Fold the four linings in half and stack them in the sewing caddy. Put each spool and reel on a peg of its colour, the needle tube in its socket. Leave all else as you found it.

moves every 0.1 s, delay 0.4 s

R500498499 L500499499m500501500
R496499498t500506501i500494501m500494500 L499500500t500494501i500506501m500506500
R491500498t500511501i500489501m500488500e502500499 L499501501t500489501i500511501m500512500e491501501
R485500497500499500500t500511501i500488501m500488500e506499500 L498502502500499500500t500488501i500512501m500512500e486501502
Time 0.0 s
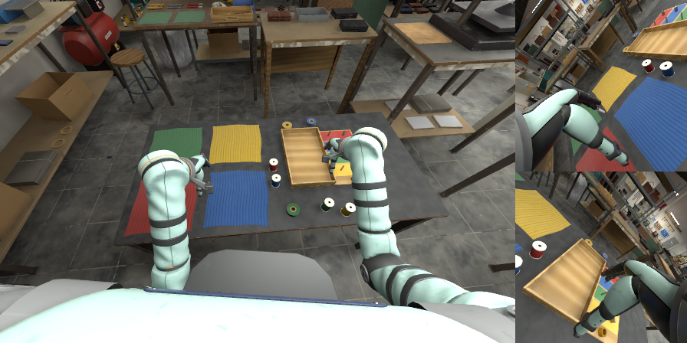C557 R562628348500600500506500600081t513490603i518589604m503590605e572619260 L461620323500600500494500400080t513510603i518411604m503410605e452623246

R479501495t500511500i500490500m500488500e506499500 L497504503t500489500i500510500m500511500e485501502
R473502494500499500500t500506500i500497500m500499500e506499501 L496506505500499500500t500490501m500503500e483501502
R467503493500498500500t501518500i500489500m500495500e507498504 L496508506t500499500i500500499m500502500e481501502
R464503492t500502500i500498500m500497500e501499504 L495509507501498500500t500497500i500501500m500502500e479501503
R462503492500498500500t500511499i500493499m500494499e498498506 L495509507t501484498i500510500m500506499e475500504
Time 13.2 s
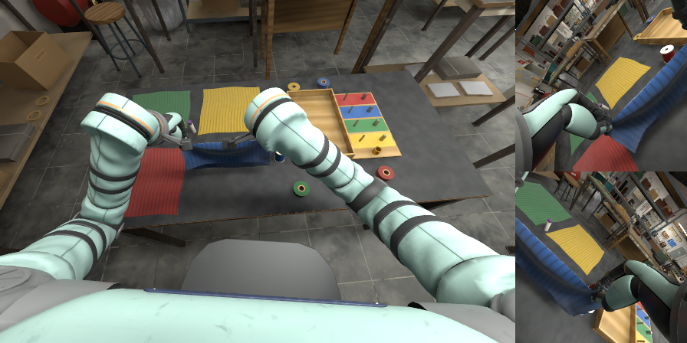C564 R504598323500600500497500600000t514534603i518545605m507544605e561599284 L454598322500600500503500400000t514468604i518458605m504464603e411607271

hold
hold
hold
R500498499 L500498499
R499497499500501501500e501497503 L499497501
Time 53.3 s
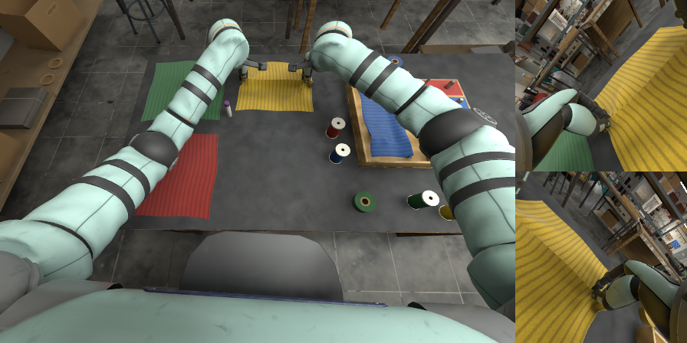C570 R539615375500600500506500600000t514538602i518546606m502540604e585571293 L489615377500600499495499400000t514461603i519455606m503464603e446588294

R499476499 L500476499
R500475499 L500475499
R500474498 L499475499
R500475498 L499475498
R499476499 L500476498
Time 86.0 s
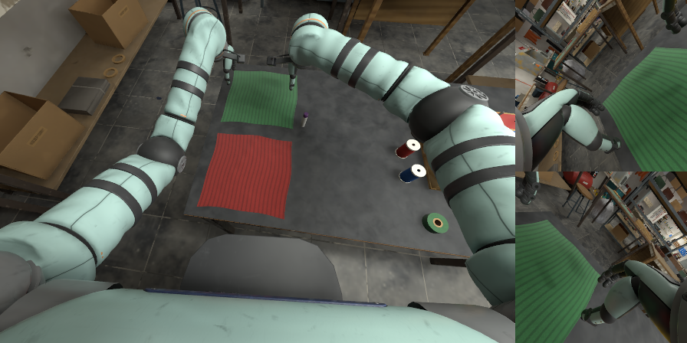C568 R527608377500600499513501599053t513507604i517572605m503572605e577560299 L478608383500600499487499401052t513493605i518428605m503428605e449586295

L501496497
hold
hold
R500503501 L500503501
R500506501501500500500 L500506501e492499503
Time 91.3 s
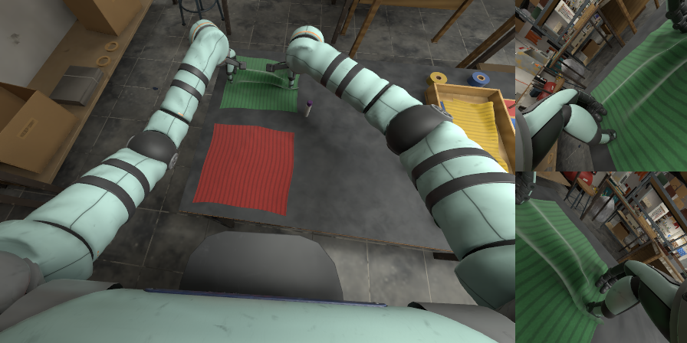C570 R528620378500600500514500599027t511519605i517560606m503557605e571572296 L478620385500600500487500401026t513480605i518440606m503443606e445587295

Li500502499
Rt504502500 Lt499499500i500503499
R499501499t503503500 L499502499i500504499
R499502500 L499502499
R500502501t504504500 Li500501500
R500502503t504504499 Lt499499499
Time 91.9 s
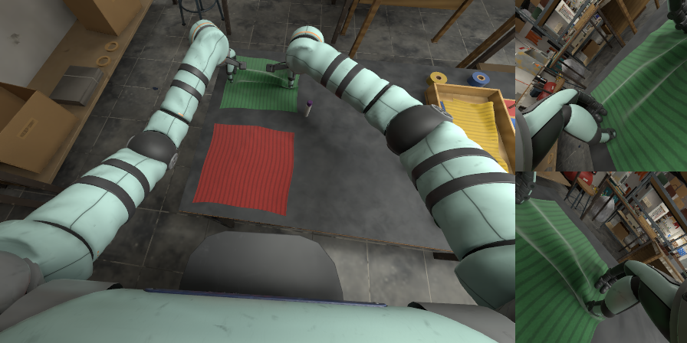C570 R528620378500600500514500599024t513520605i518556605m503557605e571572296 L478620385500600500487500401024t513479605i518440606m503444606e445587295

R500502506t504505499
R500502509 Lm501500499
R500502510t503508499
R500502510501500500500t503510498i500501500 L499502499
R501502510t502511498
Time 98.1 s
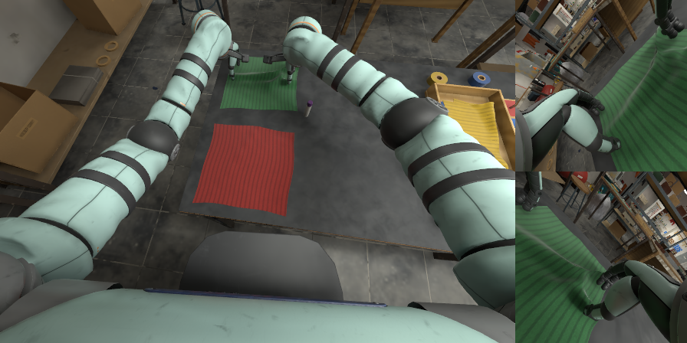C570 R527618381500600501518499598039t512513605i518565605m503565605e567570297 L481618388500600500483500401052t512493604i518428605m503428605e447583297

R500503498
L500503499m501500501
Rt501499500
hold
Rt501498500 Lt500501501
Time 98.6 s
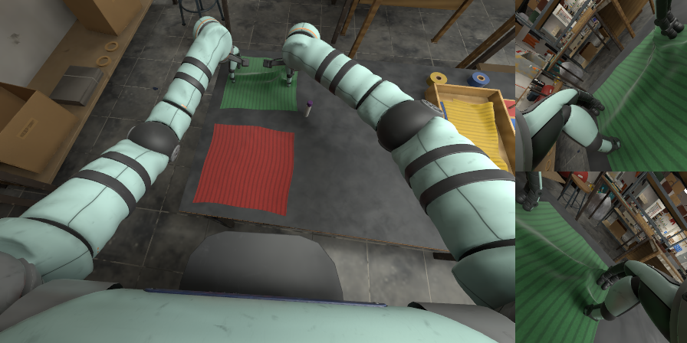C570 R527620382500600501518499598039t512514605i518565605m503565605e566571298 L481621389500600500483500401052t512493604i518428605m503428605e448583298

hold
R501500499
R501497500
R502496504t501498500 L500504498
R503496507 Lt501501500
R501499504t499500500
R500502501t499501500
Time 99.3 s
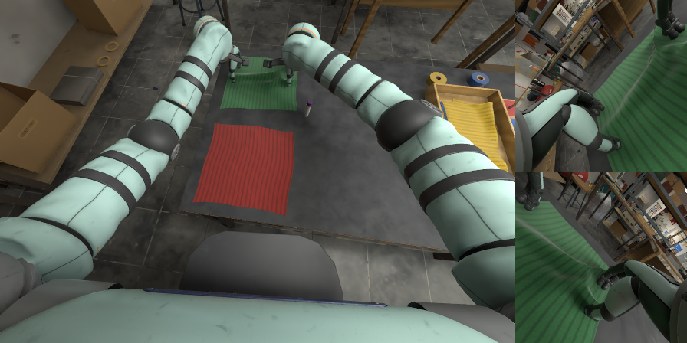C570 R527620382500600500518500598038t513514604i518565605m504565605e566571298 L481620389500600500483500401052t513493605i518428605m503428605e448582299

R500503500 Lm501498501
R501503499t500501500
hold
hold
Rt500505500i500496500m500496500 Lt500497499i500506500m500505500
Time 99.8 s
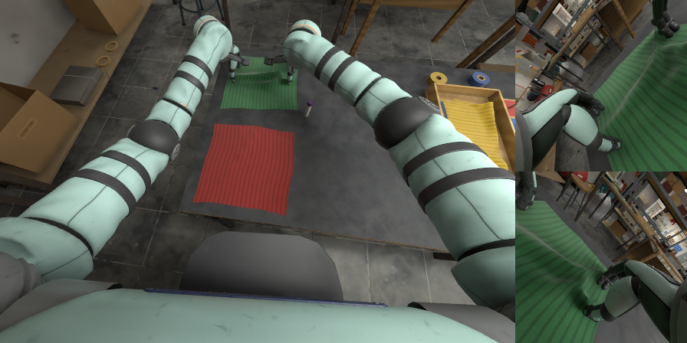C570 R527620384500600501518499598040t513512604i518565605m504565605e564569298 L481620389500600500483500401052t513493605i518428605m503429605e448583298

Lt500497500
Ri500496500m500496500 Lt500496500i500506500
Rt500501500i500496500m500495500 Lt500495500i500505500m500501500
Li500505500
Ri500497500m500495500 Li500504500m501500500
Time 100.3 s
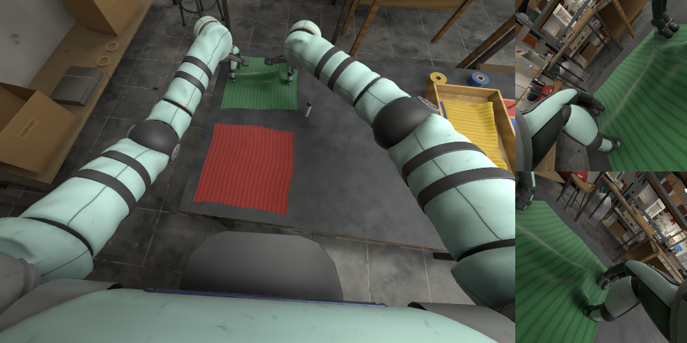C569 R528620385500600500518500598039t513513604i518563605m504564605e564569299 L481620389500600501483500401050t513493604i518431605m503428605e448583299

Rt500501500i500496500 Lt500495500i500504500
Rt500501500m499500500 Li500505500
Ri500496500 Lt500499500
Ri500497500
Ri500496500 Lt501492500i499504499m500502500
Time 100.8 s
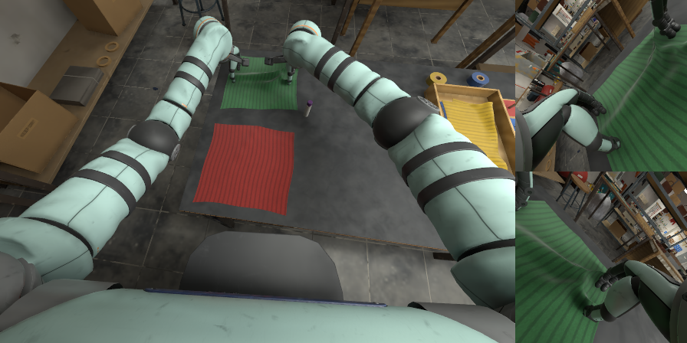C569 R528620385500600501518499598035t513512604i518558605m504561605e564569299 L481620389500600500483500401047t512492604i518437605m503428605e448583299

Ri500496500 Lt501485499i499509499m500505500
Ri500496500m501500500 Lt502478497i499512497m500507499
Ri500498500 Lt502479496i500510497m500508499
R500503498499500500500t501509499i500495498m501497499 Lt502480496i500508498m500509499
Rt501516498i499491497m500495499 Lt501486497i500506499m500508499
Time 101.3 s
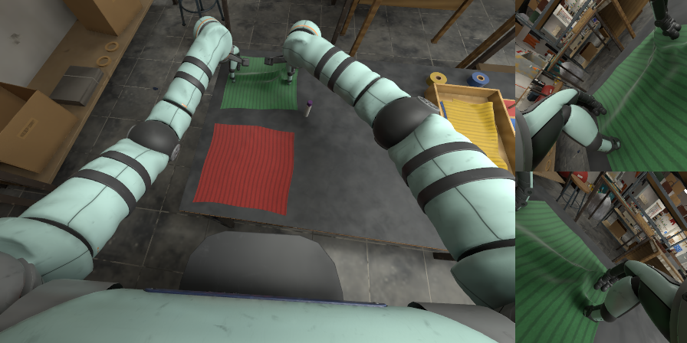C569 R528620385500600501518499598033t513512604i518553605m503562605e564569299 L481620389500600501483501401046t512492604i518439605m504429605e448583298

Rt502521496i499487496m500493499 Lt500493499i500505500m500509500
Rt501517496i499487496m500494499 Lt500495499i500505499m500509500
Rt502516496i500492497m500495499 Lt500496499i500505499m500510499
Ri500494498m500495499 Lt500495499i500505499m500510499
Rt501510497m500495499 Lt500494498i500506498
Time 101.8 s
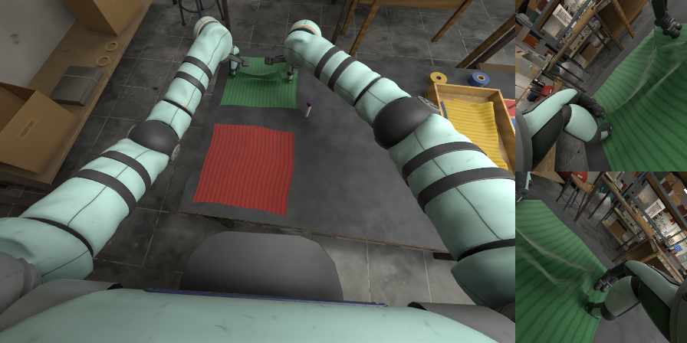C570 R527620384500600501518500598022t513519604i518549604m504558604e564569298 L481621389500600501483501401012t514468601i517454602m503434604e448583298

Rt501510497i499493498m500496499 Lt500493498m500508499
Rt501511497i499492498m500496500 Li499507498
Rt501511497m500496500 Lt500492498m501506500
Rt501512496i499491496m500495499 Lt500492497i499508497
Rt501511496i499490496m500495499 Lt501491497i500509497m500505499
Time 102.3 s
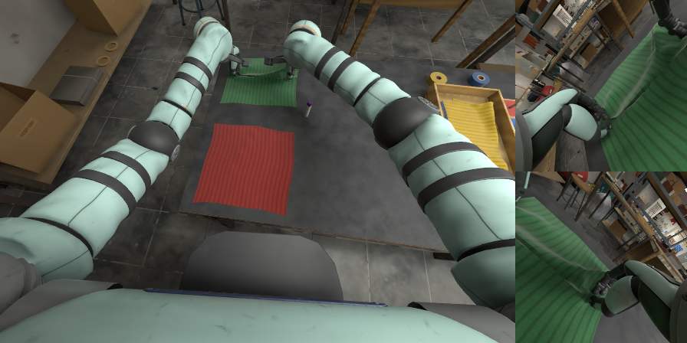C570 R528620384500600500518500598006t514529602i518541603m504552603e564569298 L481621389500600501483501401006t514467601i518455603m503442604e448583298

Rt501509497i500490496m500496499 Lt501490497i500510497
Rm500498500
Rt503510497i501490496m500498500 Lt501489496i499510496m500504499
Rt503511497i502489496m500498500 Lt500488496i498511496m500505500
hold
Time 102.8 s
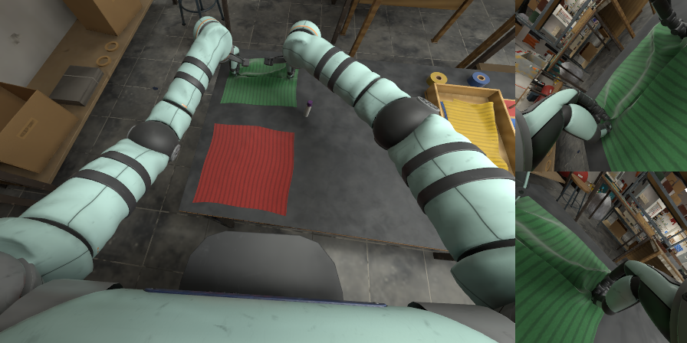C570 R527621384500600500518500598000t512534601i516539604m504546603e564569298 L481621389500600501483501401004t514468602i518456604m504446604e448583298

R500502499t504512496i500489495m500498500 Lt501487495m500504499
Rt504513496i501488495m500498500 Lt502486495i500512495m501504499
Rt504513495i500488494m500498500 Li500513495
hold
Rt504513495m500498499 Lt502485494
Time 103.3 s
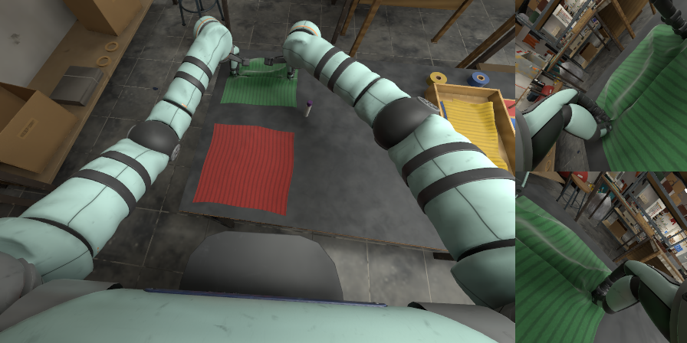C570 R527621384500600500518500598000t510534602i515539604m504544603e564570298 L481620389500600501483501401002t513468603i517456605m503450604e448583298

Lt503484494i502513495m500503499
hold
Rm500498499 Li502513495
R500501499t504513495 L498504498
R500500499 L498503498i502513494
R500497499 L497500498t503482493
R500494499 L497498498
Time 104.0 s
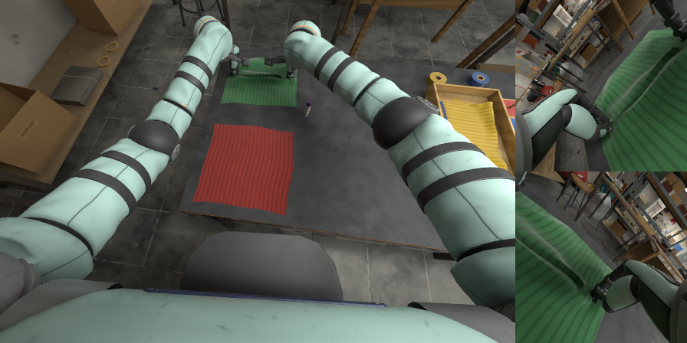C569 R527621384500600500518500598000t511535602i518538604m504542603e564569299 L481620389500600501483501401001t512469603i514458605m504453603e448583298

R500491498 L498494498
R500489497 L499490497m500503499
R500487497 L500487497i501514494
R500486498 L500486498
R500486498 L500485499
R500486498i498490495 L500485499
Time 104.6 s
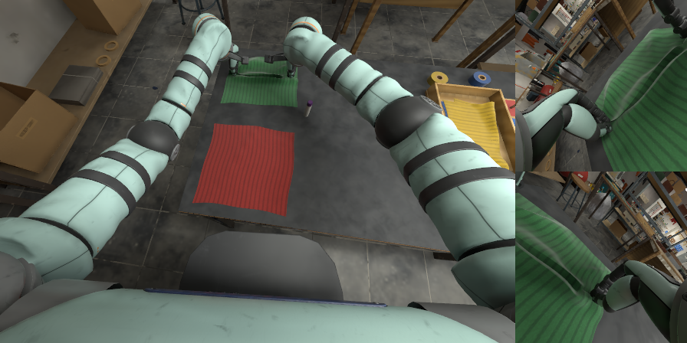C570 R528619384500600500518500598000t511535602i518538604m504542603e565569297 L481619388500600500483500401001t512469604i515457605m504453604e447583297

R500489498i499492496 L500489498
R500494498m500497499 L500494498
Rt503506499i499495498m500500501
Rt503497501i503500500m500502502
Rm500502501
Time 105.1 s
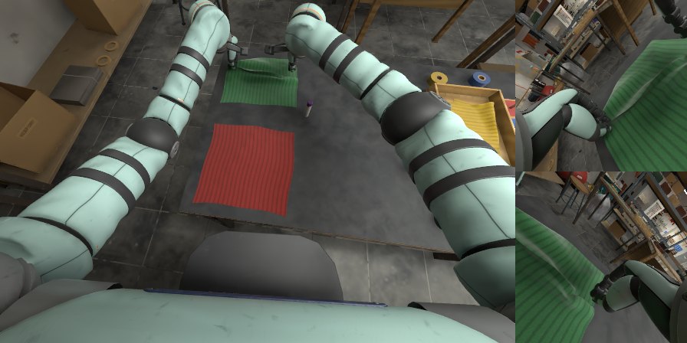C570 R528612384500600500518500598000t511535602i518538604m504542603e567567298 L481612388500600500483500401000t512468603i516457605m504454604e448581298

Rt502497500i501501500m500502500 L500501498t502485494i500512495m500501499
Rt501494501i501509502m500506501 L500505498t501495498i501501498m500496500
Rt501490501i502516503m500511501 L500508499t501507500i501489500m500491501
Rt501490501i501518502m500512501 L500509499t500511501i501486500m500490502
Ri500514500m500508500 L500507498t500512501i501486500
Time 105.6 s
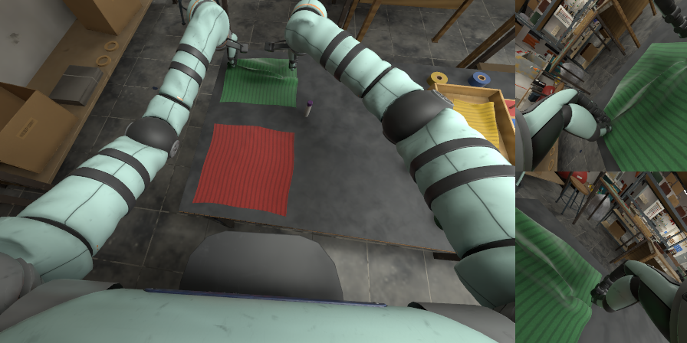C570 R528611384500600500518500598000t511532603i518539604m503544605e567566298 L481611388500600500483500401000t512468603i516457605m504454604e448581298

Ri499508498 L499503498t500507501i500493500
L500500498
Rt501500500i500501499 L500498498
L500494498
L500490498t500499500
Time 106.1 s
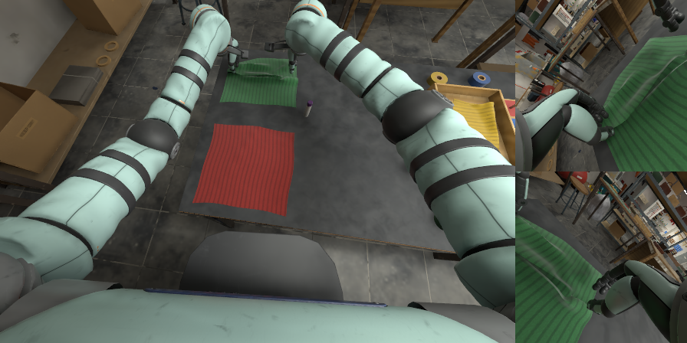C570 R528611384500600500518500598021t512522604i518554607m503556605e567566298 L481615388500600500483500401019t513477604i518445605m504444605e448582298

R500498499 L500487499
L500485499
R500498496 L499488496
R499499491 L498494491
R497499484500499500500 L497499484500499500500
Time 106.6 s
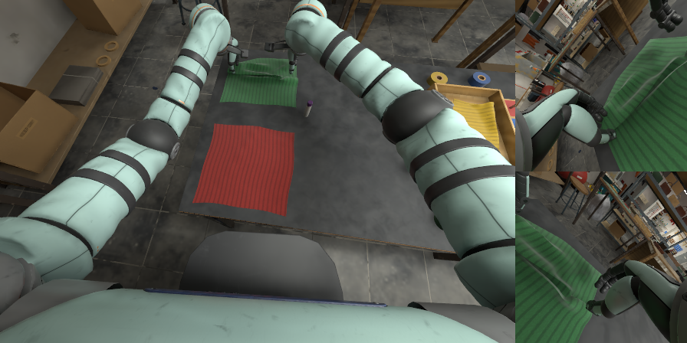C570 R528611384500600500518500598024t513521604i518557605m503557605e567566298 L481615388500600500483500401024t513480604i518442605m504443605e448582298

R496499477e515507495 L496501478e490517489
R496500473500499500500 L495501474500499500500e487518488
R496500472500498500500 L494501473e487517487
R495500472 L495502473499499500500e488516486
R495500473499498500500 L495502473499498500500
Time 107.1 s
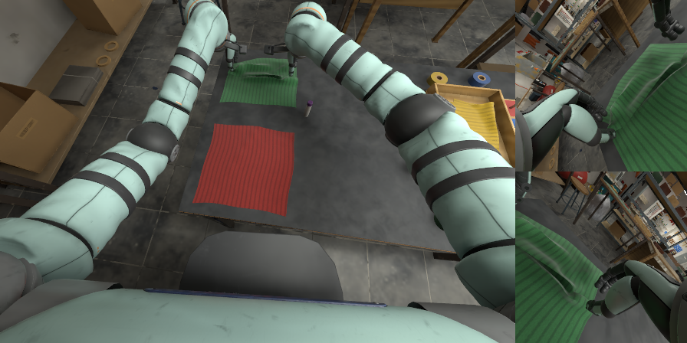C570 R527611380500600500517500598024t513521604i518557605m503557605e569568297 L480610385500600500484500401023t513479604i518442605m504443605e447585296

R496500476499498500500 L495502476
R497500482 L496501482
R498500489 L498500489
hold
hold
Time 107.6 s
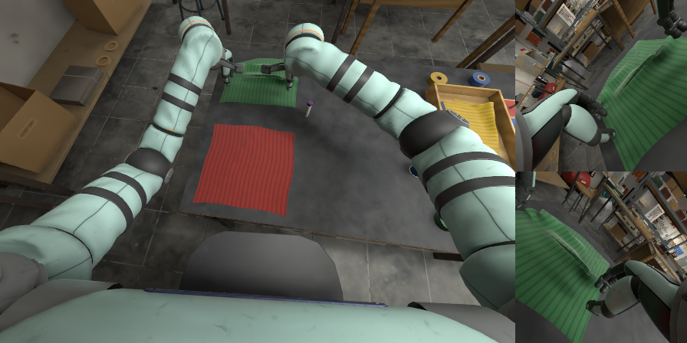C570 R524612366500600501514499599024t513521604i518557605m503557605e578573294 L477612371500600501486501401023t513479604i518442605m504443605e440596288

hold
hold
R500499500500499500500t500494500i500506500m500506500 L500499500t500506500i500495500m500494500
R501500501t500489500i500512500m500512500 L500501501t500511500i500489500m500488500
R503501502t500487500i500513500m500513500 L500502503500499500500t500514500i500487500m500486500
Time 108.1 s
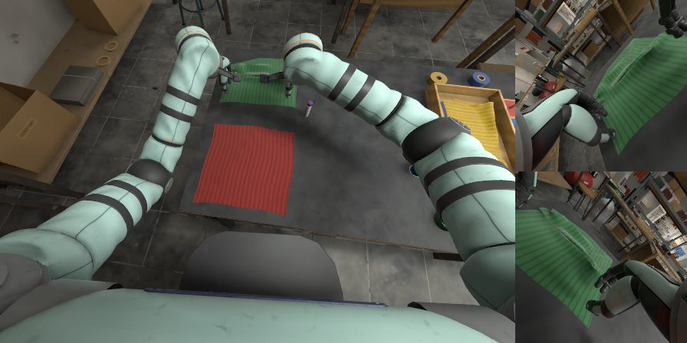C570 R523612361500600500514500599024t513521604i518557605m503557605e580575292 L476612366500600500487500401023t513479604i518442605m504443605e439599285

R504503503m500509500 L500503504t500510500m500491500
R504504504500499500500 L501503505
R503504505 L501503506500499500500
R503503504 L501503505
R503502503 L501503504
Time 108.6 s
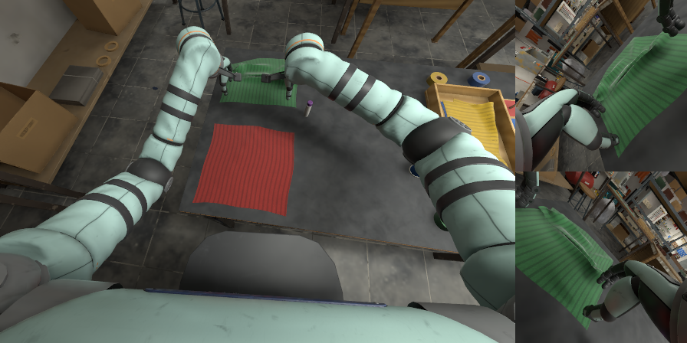C570 R524613362500600500513500599047t513510604i518569605m503569605e580575292 L476614368500600500487500401046t513490605i518431605m503430605e439598285

R502504501 L500504502
R500505500 L500505500
R500505499 L500506498
R500505498 L500505498
R500505499 L500504499
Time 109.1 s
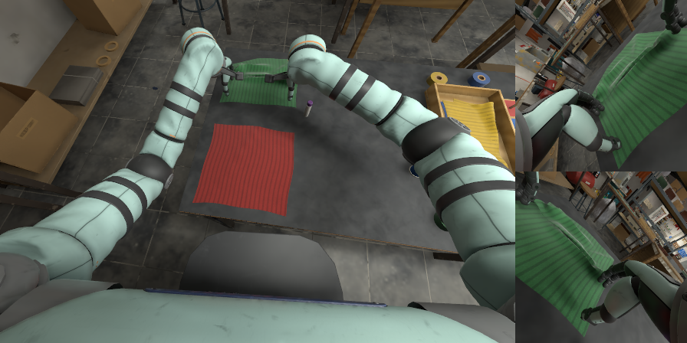C570 R526616365500600500512500599052t513507604i518572605m503572605e580575292 L477616371500600499488499401052t513493605i518428605m503428605e440597287

R500504499 L500503499
R500503499 L499503499
R500502498 L499503499
R500503498
R500503499 L500504499
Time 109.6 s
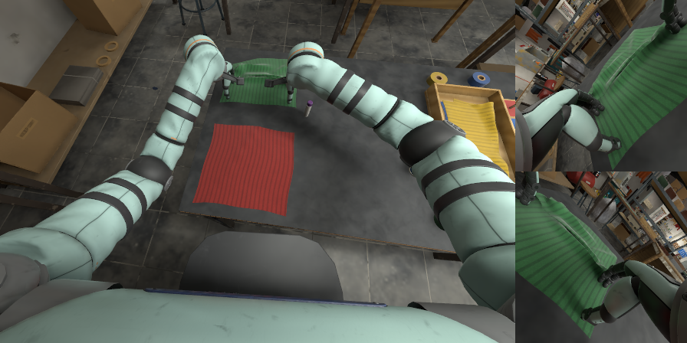C570 R526620365500600500512500599052t513507604i518572605m503572605e579577292 L477620371500600500488500401052t513493605i518428605m503428605e439598286

hold
Rt500498500
hold
Rt499498500
Rt500503500i500497500m500497500 Lt500497500i500503500m500503501
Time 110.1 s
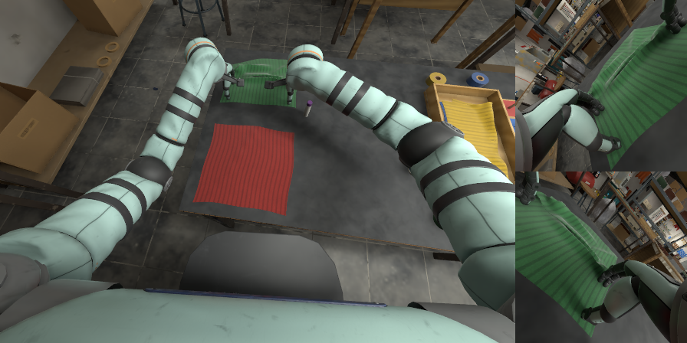C569 R526620366500600501512499599052t513508604i518572605m503573605e579577292 L477621371500600500488500401052t513493604i518428605m503428605e439598286

Rt500506500i500495500m500495500 Lt500494500i500505500m500505500
R500503499i500495500 Li500505500
Ri500495500 Li500505500m500502500
Rt500501500i500495500m500500501 Lt500499500i500505500m500500501
Ri500495500
Ri500495500 Li500505500
Ri500495500 Li500505500
Ri500495500
L499504499t500499500i500505500
Rt500507500m500498500
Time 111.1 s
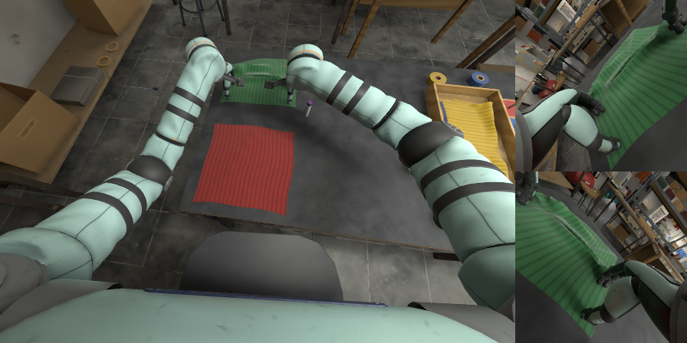C569 R526620366500600501512499599049t513507604i518565605m503572605e579577292 L477620372500600501488501401050t512493604i517433605m503428605e439598287

Rt501521497i499487497m500493499
Rt502534492i499478494m500488498 Lt501492500m500502500
Rt503537488i499476492m500486497 Lt501478497i500514497m500507499
Rt503527489i500483494m500485497 Lt503465492i500522495m500512498
Rt502515494i500488497m500486498 Lt503462489i500524493m500514497
Rt502516493i499487496m501488498 Lt503468488i499517494m500514497
Rt502518492i498486495m501489498 Lt502484493i499511496m500515498
Rt503519491i499483493m500492499 Lt502485493i499513495m501512498
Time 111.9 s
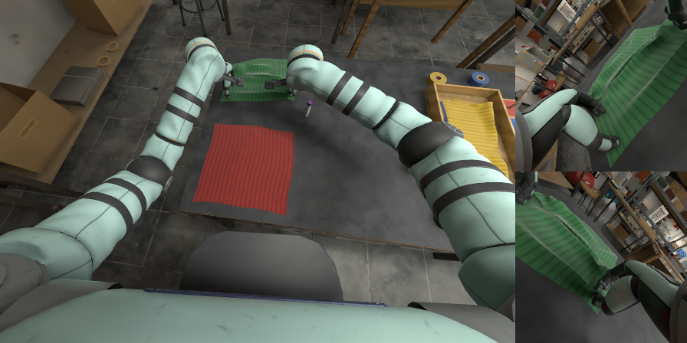C569 R526621366500600501512499599007t514535599i517546601m503563603e579578292 L477620371500600500488500401039t513488604i517441604m503431605e439598286

Rt503519490i499481492m500494499 Lt502483492i500515495m501509499
Rt503521489i497480491m500494498 Lt503482491i501517494m500508499
Ri497479490m500493498 Lt503481490i501518493m500505500
Rt503522488 Lt504479489i502520492m500506499
Rt504523487i498479489m501493497 Lt504477488i502520491
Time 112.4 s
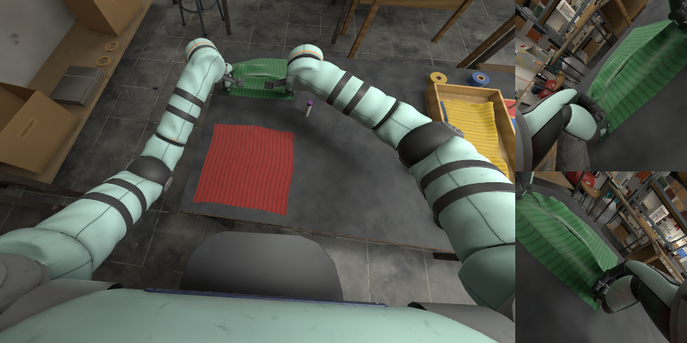C570 R526620366500600500512500599000t514537600i519546604m504549602e579577292 L477621371500600500488500401001t513464600i516452602m504448602e439598286

Rt504524487i497478489m501493497 Li501520491m500506498
Lt504475487i500521490m500507498
Rm500493497
Rt504525486i497477488m500492497 Lt503474486i499522489m500507497
Rt504526485 Lm500507497
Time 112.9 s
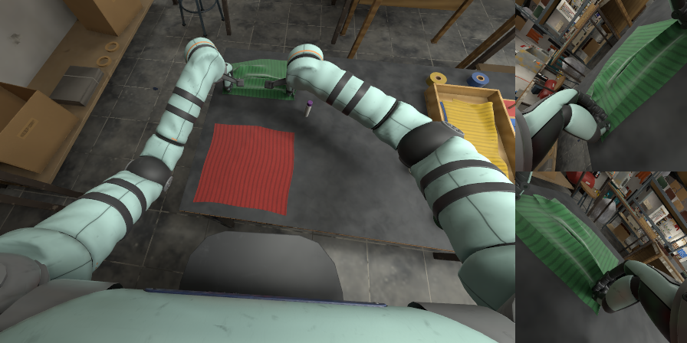C569 R526620366500600500512499599000t513537601i518545604m504547603e579577292 L477621371500600500488500401000t514465601i517454604m504452603e439598286

Lt503473485i498522489m501508497
Rt504527484i497476487m501493496
Li498523488
R501503499 L499502500t503472484m500508496
R501501499m500492496 L499500500
R501497500 L499497501t503471484i498523488
R501494500 L500493501
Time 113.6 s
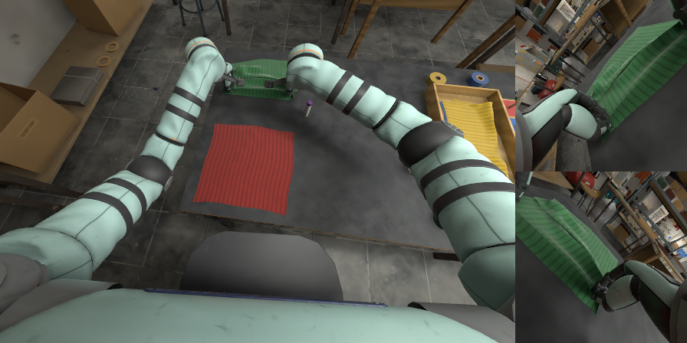C569 R526620366500600501512499599000t513536602i518543605m503545603e579577292 L477620372500600500488500401000t515466602i518455605m504454604e439598287

R500490500 L500489500i498524487m500508496
R500486500 L500486500t503471483
R500483500 L500484500
R501483501 L500483500t503470483
R501482502 L500482501i498525487
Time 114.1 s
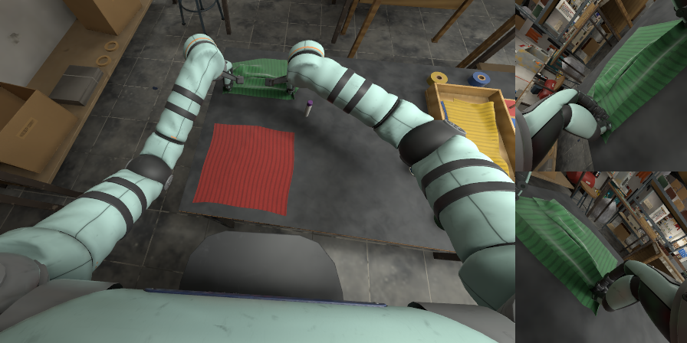C570 R526619365500600500512500599000t513537602i518543605m503545603e579577292 L477619371500600499488499401000t514466603i518455605m504455603e440597286

R500482502 L501481502
R500482501e500489505 L501481502m501508496
R501483501 L500484501t503469482i498526486
R500489500 L500490500m500509496
hold
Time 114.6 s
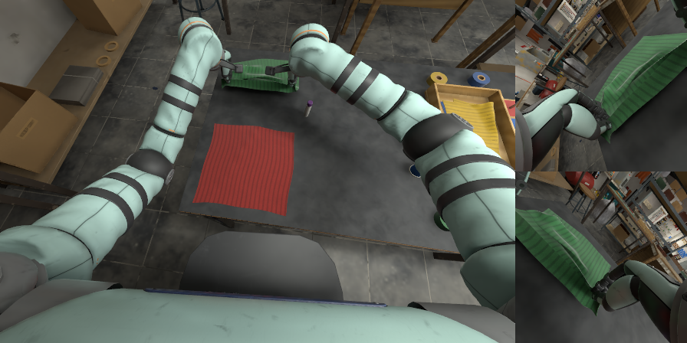C570 R526611367500600500512500599000t513537602i518543605m503545603e580573293 L477611372500600500488500401000t514465603i518455606m503456603e441595289

hold
Lt504468481
hold
Li497526486
R500498499 L499498499
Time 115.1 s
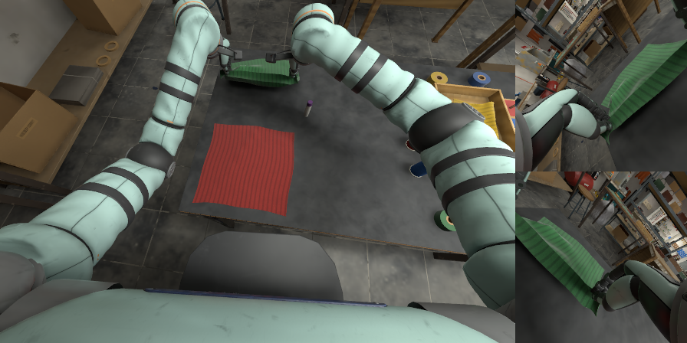C570 R526604367500600500512500599000t513537602i518543605m503545603e580569295 L477605373500600500488500401000t514466603i517455606m503456604e442592291

R500494500 L500494499
R500488500 L500488500i496527485m501507496
R501482501 L500482501t504471482m501505497
R501478502 L501477502
R501476502 L501475502
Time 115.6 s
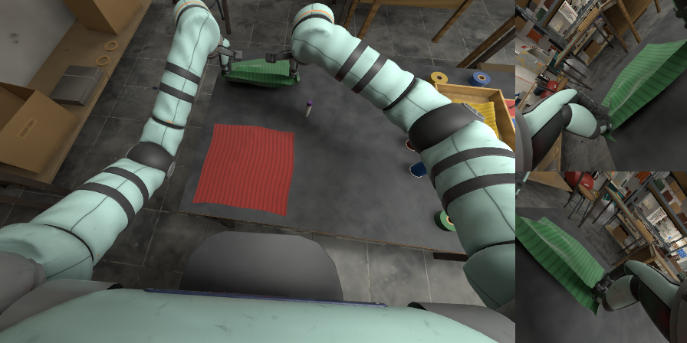C570 R526604367500600500512500599000t513537602i518543605m503545603e580569295 L477605373500600500488500401000t515465603i518455606m503459603e442592291

R500475502 L500475503m501506497e501485510
R500475502 L500476503
R500476502 L500476502
R501478502 L500477502
R501479502 L500479502
